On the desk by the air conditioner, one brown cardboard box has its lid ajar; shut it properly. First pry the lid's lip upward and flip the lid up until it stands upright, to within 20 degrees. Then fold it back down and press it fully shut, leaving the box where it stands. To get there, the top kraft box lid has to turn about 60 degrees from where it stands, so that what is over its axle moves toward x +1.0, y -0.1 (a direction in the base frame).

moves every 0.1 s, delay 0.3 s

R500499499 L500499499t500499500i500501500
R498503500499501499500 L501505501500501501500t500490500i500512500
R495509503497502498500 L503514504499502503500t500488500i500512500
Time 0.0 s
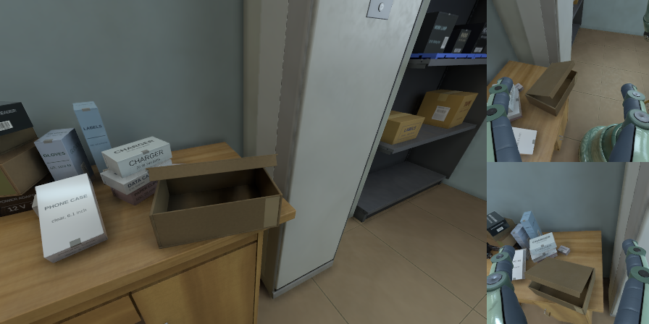C528 R531468324439526575579514560083t500451596i500549597e586510273 L437463281572536559562505422083t500550596i500451597e399502224

R489518506494503496500 L506526508498503505500t500489500i500511500
R484526507491505494500 L508537512497503508500t500492500i500510500
R479533506490506493500 L509544514497504509500t500494500i500511500
R477537504489506492500 L510547515497505509500t500495500i500511500
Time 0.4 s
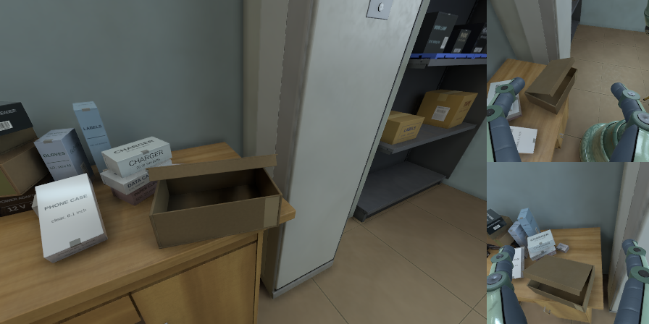C528 R528474326443534575582514556083t500450596i500549597e586510274 L438472284572541556559506420062t500537597i500464597e400505224

R476538501489506492500 L510549516496505509500t500495500i500510500
R475539499489506492500 L510549517496505509500t500494500i500505500
R475539496489506492500 L509549516497505509500t500493500i500504500
R475538494489506493500 L509549516497505509500t500492500
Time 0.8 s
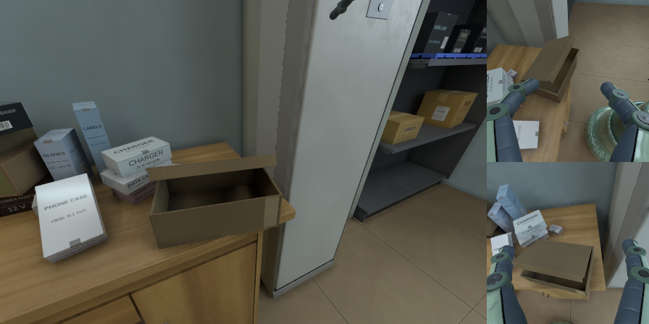C528 R519489328454550573588513547083t500450596i500549597e582510279 L442491290569553549553509416045t500531597i500475597e404511223

R475538493490505493500 L510548516497504509500t500491499i500518495
R475539492490505493500 L510548517497504509500t500498499i500503499
R475539491491505493500 L511548517497504508500t500500499i500497500
R476538491491505494500 L512548517497504508500t500502500e517513514
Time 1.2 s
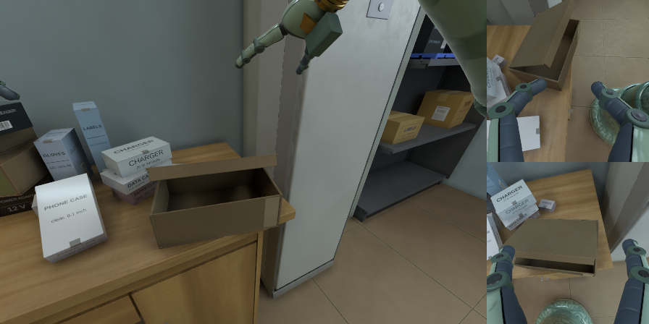C528 R508507326467566567593509537083t500450596i500549597e570516283 L446513297565564541545512411029t500522597i500481597e409516225

R476538491491504494500 L512548516497504508500e518513515
R476539490492504494500 L514547517498504507500e518511516
R477537491493504495500 L516545518498503506500e519510518
R478535492494503496500 L517543517498503506500e520509519
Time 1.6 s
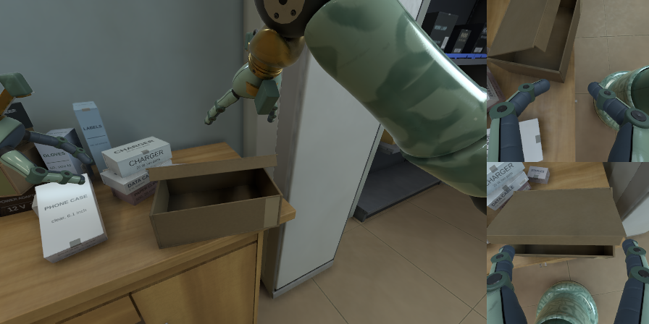C528 R497525322479578559596504529083t500450596i500549597e558523282 L451535305559573534538512408032t500522596i500479597e416522231

R482529493496502497500 L516535514499503505500e518507517
R488520495497502498500 L513524510499501503500
R493511496 L508513506
L503504502500500501500
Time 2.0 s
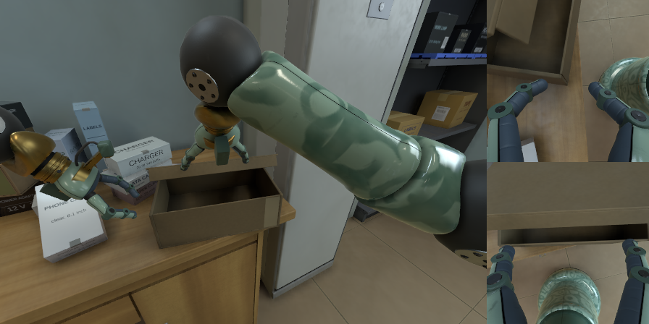C528 R488540319487584553597500524083t500450596i500549597e549528279 L458554313554579529532513406033t500522596i500479597e424526238

R500500499
hold
hold
hold
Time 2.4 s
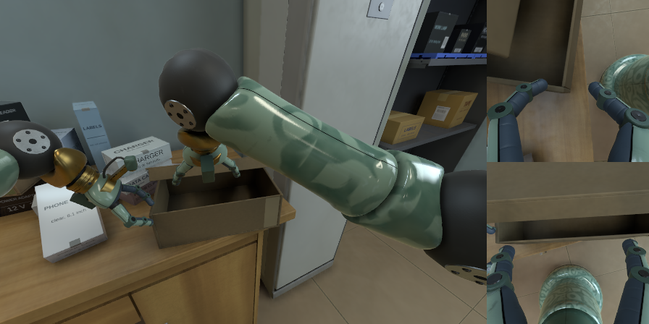C528 R486543318488585552597500523083t500450596i500549597e547529278 L460558314553580528531513406033t500522596i500479597e426526240

hold
R501498499
L501499498
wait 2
R501500499 L501499500t500499500i500501500
R500505499 L503503501t500495500i500505500
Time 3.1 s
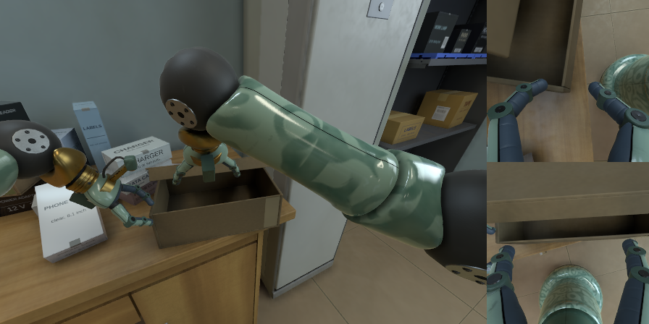C528 R486543318488585552597500523083t500450596i500549597e547528278 L460557314553580528531513406033t500522596i500479597e426526239

R499510500501500501500 L505507503
R499513502502500501500 L507509504t500496500i500505500
R499514504502500500500 L507509504t500496500i500505500
R498513507502500500500 L507509503t500496500i500505500
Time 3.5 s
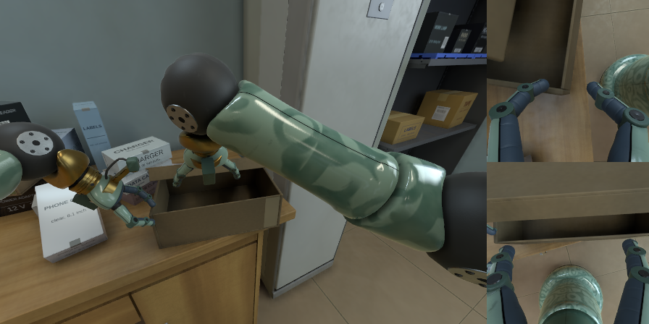C528 R485545318488584552597500523083t500450596i500549597e548529277 L461559315553580528532513406026t500518596i500482597e427527240

R497511509e498498503 L506508502t500496500i500505500
R497508510e497497505 L504505501t500496500i500505500
R497505510e496497505 Lt500496500i500505500
R499502506 Lt500496500i500505500
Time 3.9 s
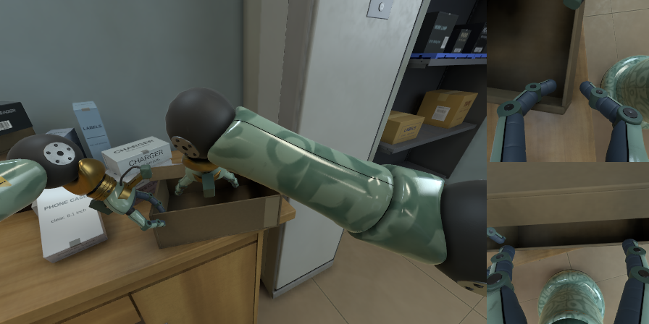C528 R484551322488583554597500523083t500450596i500549597e547529277 L463563317553580528532513406016t500514596i500487597e430527242

Lt500496500i500505500
Lt500496500i500505500
R500499499 Lt500496500i500505500
R500498499 Lt500496500i500505500
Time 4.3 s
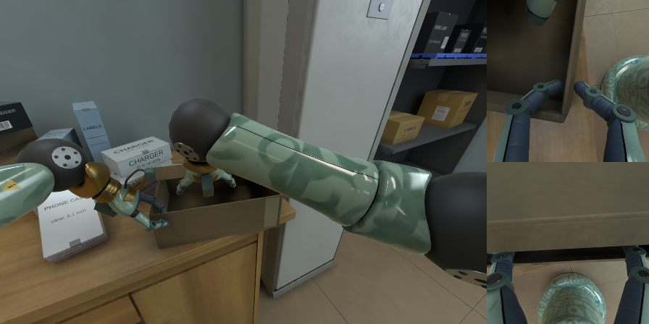C528 R484553325487583554597500523083t500450596i500549597e547529278 L464564317553580528532513406005t500509596i500493597e430528242

R500494501 Lt500499499i500503498
R499490503501500501500 Lt500495497i500509495
R499487505 Lt500491495i500515491
R498484506 Lt500489494i500515491
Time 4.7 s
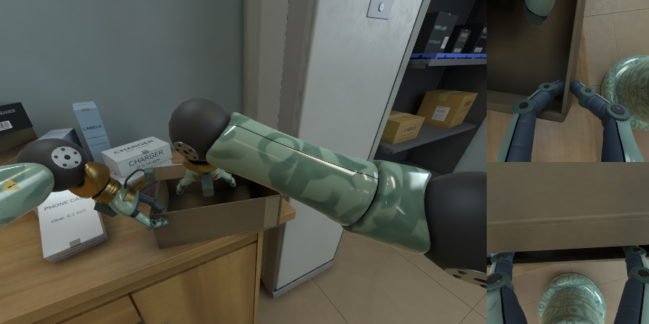C528 R484552325487583554597500523083t500450596i500549597e546528278 L464564317553580528532513406000t500507597i500495598e430528242

R497480509501500500500 Lt500490495
R497477513502500500500
R497475516
R496475519501500501500 Lt500491496i500515491
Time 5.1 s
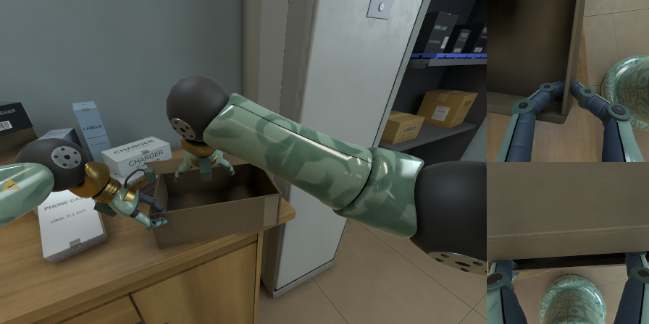C528 R482545328487582555597500523083t500451596i500549597e544527281 L464564317553580528532513406000t500505595i500496596e430527242

R495477521502500501500e490486517
R495479523e490485517
R495481525502500500500e488485515
R494484526e487485513
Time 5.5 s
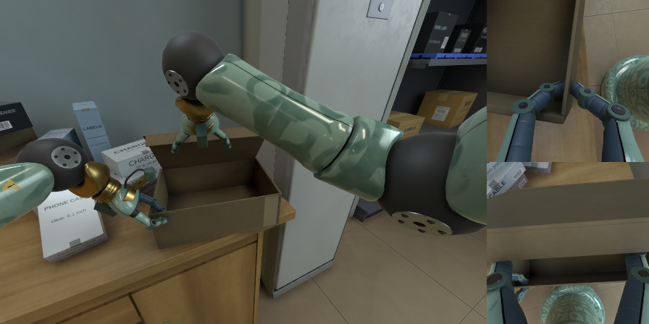C528 R480535337486581557597500523083t500450596i500549597e540522287 L464564317553580528532513406000t500505596i500496596e430528242

R494487526501501501500e487484513
R494489525502500501500
R496492521
R497495515
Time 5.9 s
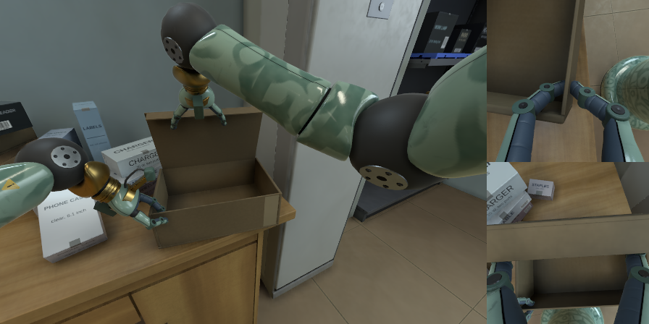C528 R478528348486580559597500523083t500450596i500549597e535515293 L464564317553580528532513406000t500505596i500496596e430527242

R498497507
hold
hold
R502495493 L500499500t500493497i500512494
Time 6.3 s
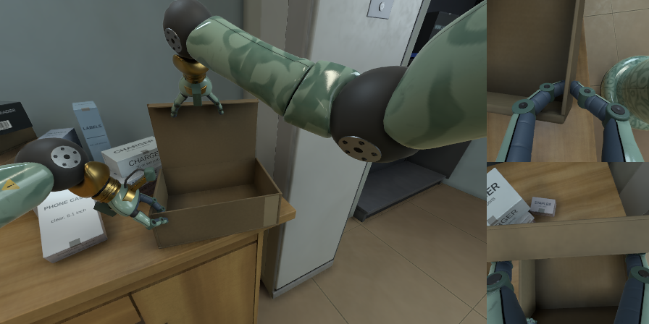C528 R476526356486579560597500523083t500450596i500549597e532511296 L464564317553580528532513406000t500505596i500496596e430527242

R503490488t500501500 L500499501t500498499i500504498
R503485488 L500499501t500501500i500499500
R502482492 L500499501t500503500i500497500
R499484504t500499500 Lt500505500i500495500
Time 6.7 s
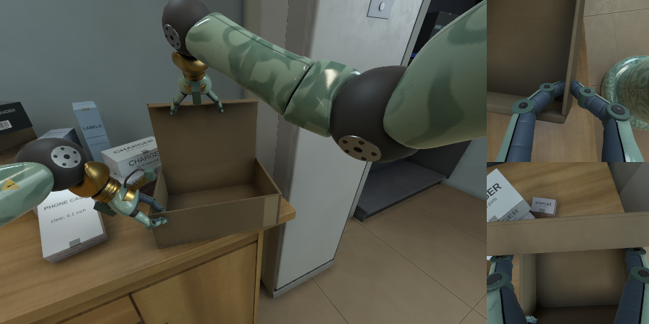C528 R477524353486579560597500523083t500450596i500549597e533512296 L464564317553580528532512406000t500506596i500496596e430527242

R496488515 Lt500507500i500492500
R495496521 Lt500504500
R495502522 Lt500502500
R496509520 Li500498500
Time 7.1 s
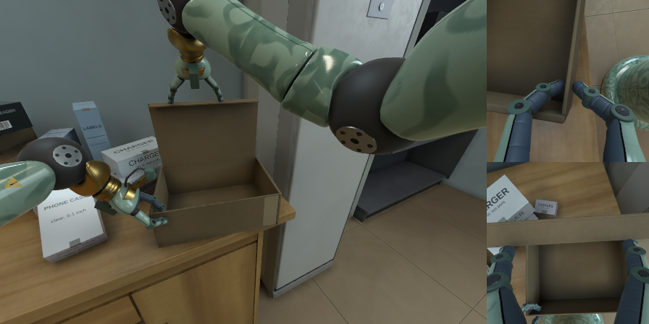C528 R476517355486579560597500523083t500450596i500549597e531509298 L464564318553580528531513406009t500511596i500491597e430527243

R497514516
R499515507
R501513497
R504508487e507508497
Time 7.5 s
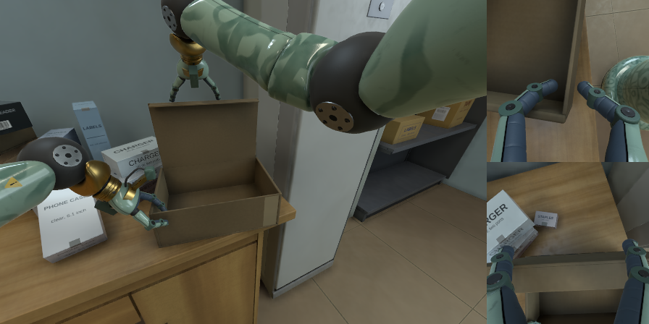C528 R474521364486579560597500523083t500450596i500549597e527505299 L464564318553580528532513406015t500513596i500487597e430527243

R506503479499500500500e512509496
R507503473498500499500e512512494
R508505471498500499500
R508510470498500500500t500501500
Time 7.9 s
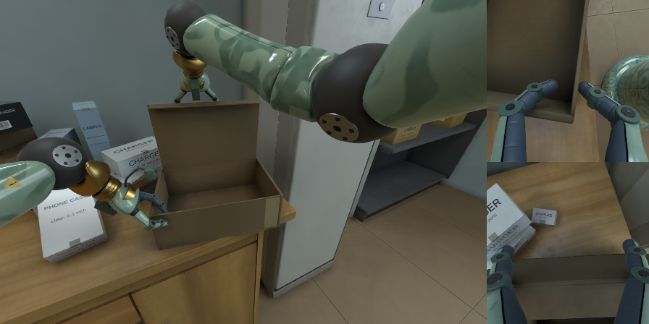C528 R475525360486579559597500523083t500450596i500549597e530509297 L464564317553580528532513406016t500513596i500487597e430527243

R508515469498500500500
R507521472498500499500
R506525476498500499500 L500498499
R505527480497500499500 L496493498500500499500t500500501
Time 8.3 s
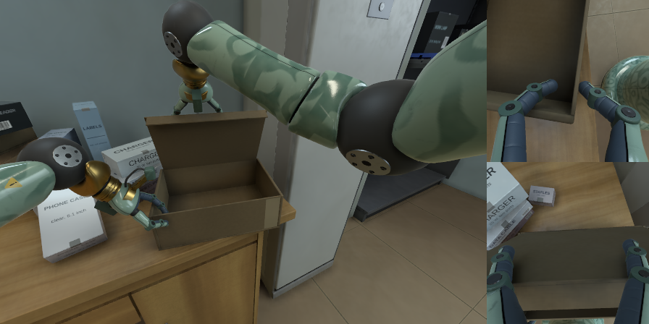C528 R478530347486581557597500523083t500451596i500549597e535516292 L464564317553580528532513406016t500514596i500487597e430527243

R504528483e508510490 L491487497
R503529487498500500500 L482483495501499498500
R503530491497500500500 L474481493502498496500t500500499
R502529493497500499500t500499500 L470483491502497495500e486496488
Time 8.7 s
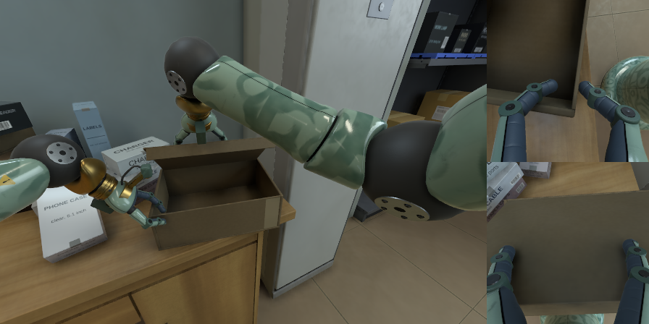C528 R480542338487583554597500523083t500451596i500549597e540523287 L462561317553580528532512406016t500514597i500487597e428527242

R501527495498500499500 L470487491502497495500
R501522497498500500500 L475491493502498495500
R501516498 L482494495502498496500
R501508499t500501500 L491497497
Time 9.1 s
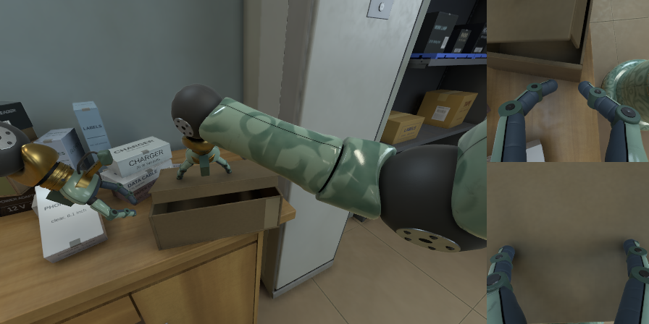C528 R481555335488585551597500523083t500450596i500550597e541526282 L449554314557575533536513408016t500514596i500487597e422525237

L498498498
hold
Ri500499501
hold
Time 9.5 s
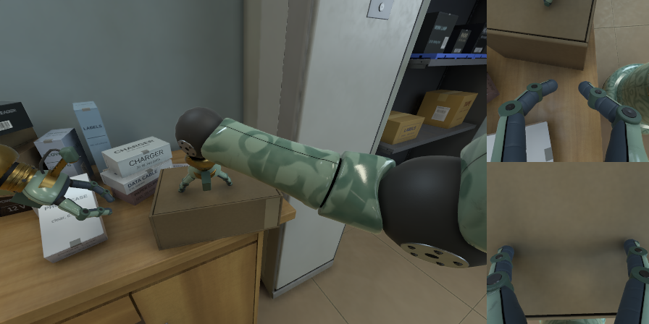C528 R481559335488586550597500523083t500450596i500550596e541527281 L444553313560572535538513408016t500514596i500487597e419524235

hold
Ri500498500
L502500500
hold
L501499499
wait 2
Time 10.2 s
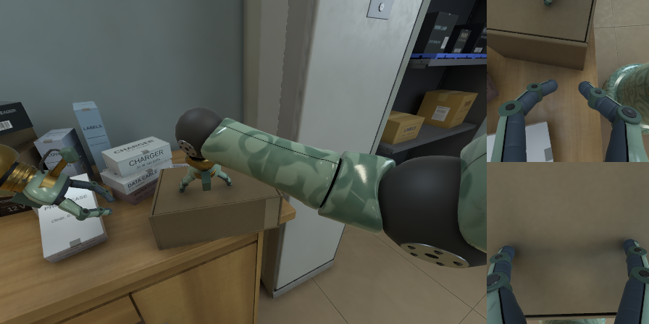C528 R481559335488586550597500523083t500450596i500549596e540527281 L444553313559572535538513408016t500514596i500487597e420524235

R501500499
R501501499
R501503499
R501504499i500498501
R501499499
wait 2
Ri500499501
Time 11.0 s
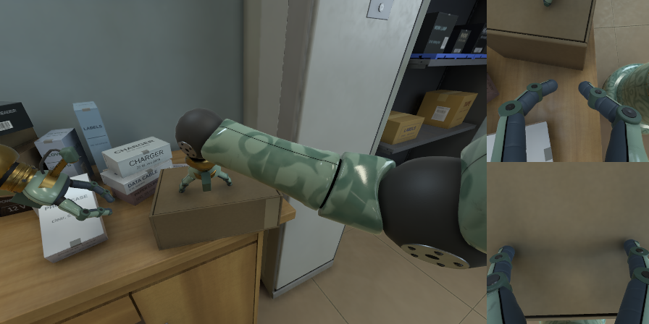C528 R481559335488586550597500523083t500450596i500550596e540527281 L444553313559572535538513408016t500514596i500487597e420524235

hold
hold
R501491500 L495495499500499499500t500504500i500496500
R503482500 L489491499501499498500t500516500i500484500
R508472501 L481486498502499497500t500527500i500473500
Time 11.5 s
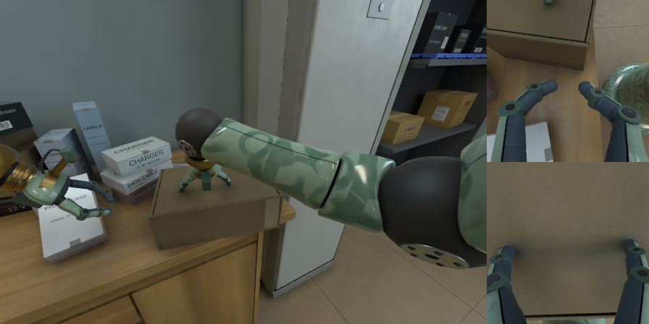C528 R481559335488586550597500523083t500450596i500549597e540527281 L444553313560572535538513408016t500514596i500487597e420524235

R513465503i500501499 L475482498502498496500t500530500i500468500
R519464505 L473480498502497495500i500477499
R523468506e515489511 L474481498501497495500
R521476506 L479484499501498497500
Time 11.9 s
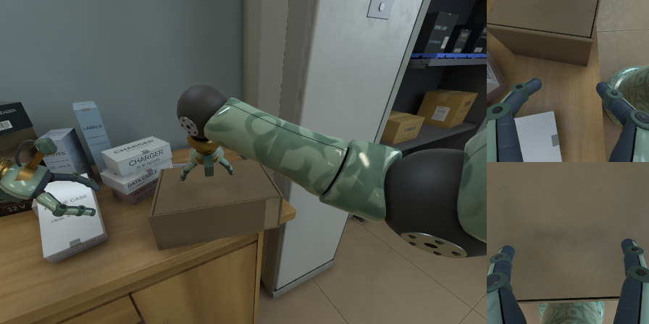C528 R484548336488586550597500523083t500450596i500548597e543525283 L436547313562569538541513410066t500539597i500463598e416521233

R516483505 L486489499501499498500t500501500
R509491502 L493494499
hold
L501499499
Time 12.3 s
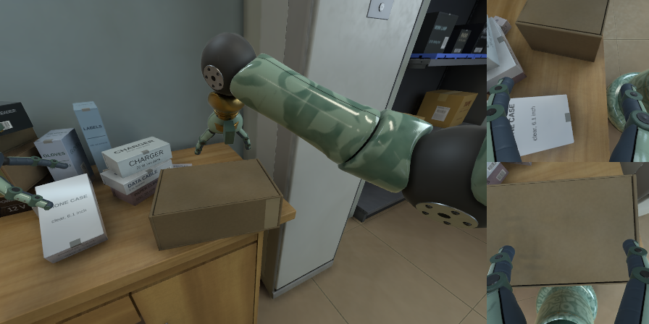C528 R492538338488586550597500523083t500451596i500549596e549522287 L427541313564565541544512411083t500549596i500451597e413518233

hold
hold
hold
hold
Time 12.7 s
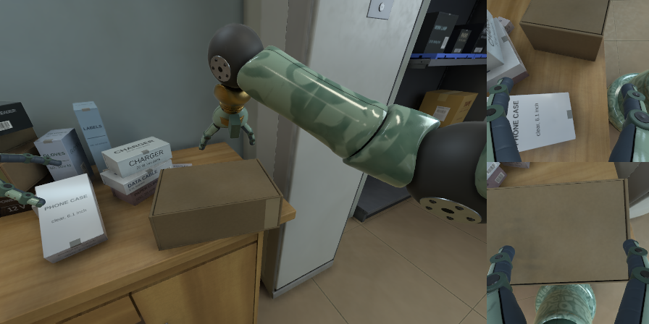C528 R493537338488586550597500523083t500451596i500549596e549522287 L426540313565564541545512411083t500550596i500451597e412518233

hold
hold
hold
hold
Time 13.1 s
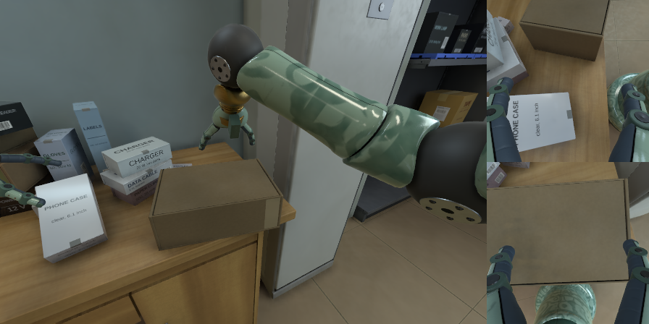C528 R493537338488586550597500523083t500451596i500549596e549522287 L426540313565564541545512411083t500550596i500451597e412518233

hold
hold
hold
hold
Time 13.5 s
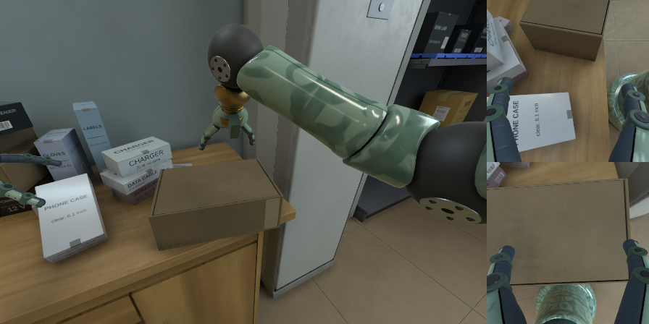C528 R493537338488586550597500523083t500451596i500549596e549522287 L426540313565564541544512411083t500550596i500451597e412518233

done
